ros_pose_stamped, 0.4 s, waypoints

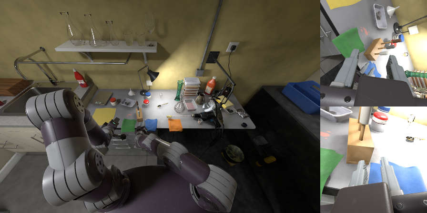R 562 171 852, 97 1 -24, 11 -90 42, 27. L 416 313 1080, 82 12 -57, 52 -58 63, 51. Base. Head 0 48. Camera 21 19 1687, 67 -1 -74, 0 -100 1
right_pose: {position: {x: 0.5616, y: 0.1709, z: 0.8518}, orientation: {x: 0.767, y: 0.179, z: 0.602, w: 0.134}}
right_gripper: {position: 0.0269}
left_pose: {position: {x: 0.4164, y: 0.3129, z: 1.0800}, orientation: {x: 0.775, y: 0.429, z: 0.434, w: 0.166}}
left_gripper: {position: 0.0508}
base: {forward: 0.0000, left: 0.0000, turn_left: 0.000}
head: {pan: -0.002, tilt: 0.838}

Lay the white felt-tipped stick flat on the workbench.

right_pose: {position: {x: 0.5237, y: 0.1726, z: 0.8876}, orientation: {x: 0.782, y: 0.160, z: 0.601, w: 0.045}}
right_gripper: {position: 0.0309}
left_pose: {position: {x: 0.4166, y: 0.3125, z: 1.0801}, orientation: {x: 0.775, y: 0.428, z: 0.435, w: 0.165}}
left_gripper: {position: 0.0516}
base: {forward: 0.0002, left: 0.0001, turn_left: 0.000}
